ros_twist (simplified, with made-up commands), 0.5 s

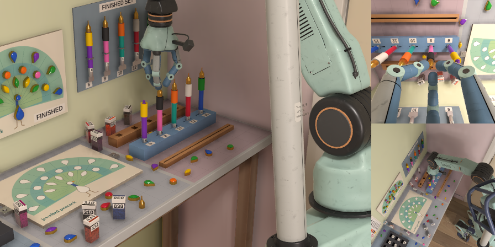R 492 95 181, 0 2 -100, 23 97 1, 14, tips 0 -16 146, 12 7 147, -13 7 146. Camera -739 886 733, 74 -53 -41, -57 -82 2

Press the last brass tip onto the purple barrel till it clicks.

twist: {linear: {x: -0.142, y: 0.119, z: -0.003}, angular: {x: 0.00, y: 0.00, z: 0.00}}
gripper: {position: 0.025}
thumb: {thumb_x: 0.000, thumb_y: 0.000, thumb_z: 0.000}
index: {index_x: 0.000, index_y: 0.000, index_z: 0.000}
middle: {middle_x: 0.000, middle_y: 0.000, middle_z: 0.000}
